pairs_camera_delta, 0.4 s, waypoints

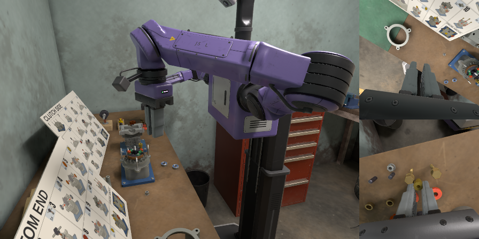R -193 8 1425, 1 94 34, 22 33 -92, 16. L -61 28 559, 1 94 34, -63 -26 74, 13. Base. Camera 534, -1 -94 -34

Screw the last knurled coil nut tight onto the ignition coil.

R: position x=-3 y=-61 z=-58 rotation rx=-0.3 ry=-17.1 rz=-6.6 grip=-16 | L: position x=+1 y=+0 z=+0 | base forward=+0 left=+0 turn_left=+0.0
